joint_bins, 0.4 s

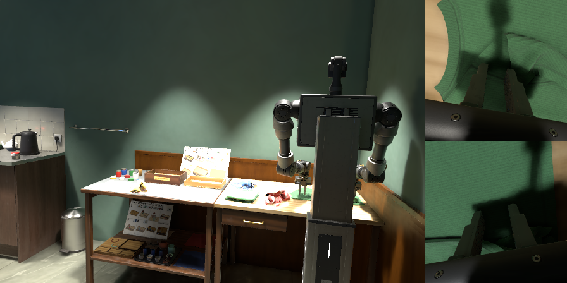R joints 19 1 -6 69 -8 -79 14, 566 -220 829, 17 0 -99, 0 -100 0, 33. L joints 18 -4 -23 72 0 -80 23, 539 104 836, 18 0 -98, 1 -100 0, 23. Torso joints 935. Base. Camera -1614 219 1423, 96 25 -12, 26 -97 3

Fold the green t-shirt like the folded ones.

128 128 128 125 128 130 128 76 128 128 128 126 128 130 128 54 128 128 128 128
